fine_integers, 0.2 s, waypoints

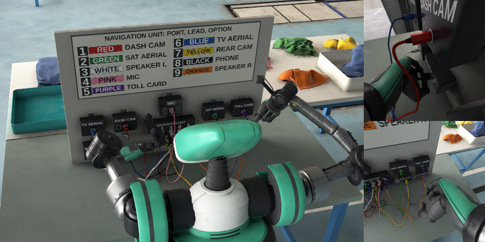R 463 -279 294, 11 53 -84, 79 -56 -25, 12, tips 17 28 106, 18 66 108, 6 43 75, -10 40 66, -21 39 59. L 662 173 57, 53 1 -85, 0 -100 -1, 4, tips 16 -33 106, 18 -59 108, 6 -45 63, -10 -43 56, -22 -42 51. Base. Camera -834 367 1272, 79 -22 -57, -25 -97 3
46263,-27899,29416,-23853,-11353,-4734,1164,1734,2809,10644,1760,6597,10792,584,4347,7481,-969,3982,6576,-2142,3944,5946,66158,17344,5700,-30073,-15,-8581,400,1639,-3309,10628,1830,-5948,10846,647,-4472,6297,-986,-4275,5641,-2190,-4164,5103,0,0,0

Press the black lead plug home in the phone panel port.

46184,-27934,29439,-23854,-11354,-4743,1221,1739,2733,10647,1722,6578,10781,579,4349,7525,-970,3983,6578,-2122,3933,5883,66008,17294,5672,-30139,-107,-8585,1439,1803,-2552,10806,1720,-6781,10765,648,-4342,7465,-980,-3980,6535,-2079,-3898,5911,-78,7,9
